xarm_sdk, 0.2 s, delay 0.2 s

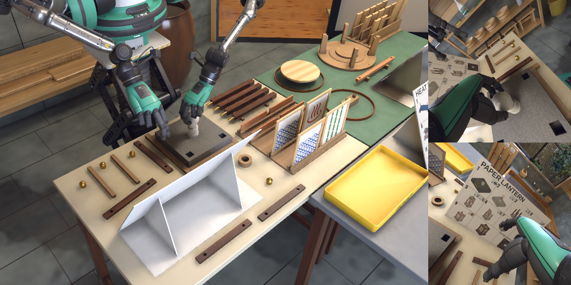R 453 -209 236, 0 0 -100, 100 0 0, 96, tips 15 -12 123, 24 105 124, 6 106 125, -10 40 66, -21 39 59. L 386 -8 123, -1 1 -100, -9 100 1, 38, tips 12 -23 126, 25 -77 125, 4 -75 125, -10 -41 66, -22 -39 60. Base. Camera 1241 -667 980, -55 49 -67, 66 75 1
right.set_servo_cartesian([453.3, -208.7, 235.6, 180.0, 0.0, 89.9])
right.set_gripper_position(850)
right.move_thumb(15.0, -12.3, 123.0)
right.move_index(23.7, 105.4, 124.3)
right.move_middle(6.1, 106.3, 125.3)
right.move_ring(-10.1, 39.8, 66.2)
right.move_little(-21.1, 38.7, 59.2)
left.set_servo_cartesian([386.2, -7.9, 123.1, 179.3, -0.2, -174.8])
left.set_gripper_position(341)
left.move_thumb(12.0, -22.8, 126.1)
left.move_index(25.1, -77.1, 125.4)
left.move_middle(3.7, -75.5, 124.5)
left.move_ring(-10.1, -40.6, 65.7)
left.move_little(-21.6, -38.9, 60.1)
base.move(0.0, 0.0, 0.0)

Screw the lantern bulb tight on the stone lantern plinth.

right.set_servo_cartesian([453.4, -208.3, 235.6, 180.0, 0.0, 89.9])
right.move_thumb(14.9, -12.0, 123.1)
right.move_index(23.1, 105.6, 124.3)
right.move_middle(5.9, 106.3, 125.3)
right.move_ring(-10.2, 40.1, 65.7)
right.move_little(-20.8, 38.7, 59.3)
left.set_servo_cartesian([387.3, -10.0, 121.4, 180.2, 0.0, -220.1])
left.set_gripper_position(209)
left.move_thumb(14.0, -41.1, 122.5)
left.move_index(24.3, -67.6, 123.3)
left.move_middle(3.4, -66.2, 121.7)
left.move_ring(-10.2, -40.3, 66.1)
left.move_little(-21.3, -39.1, 60.3)
base.move(0.0, 0.1, 0.0)
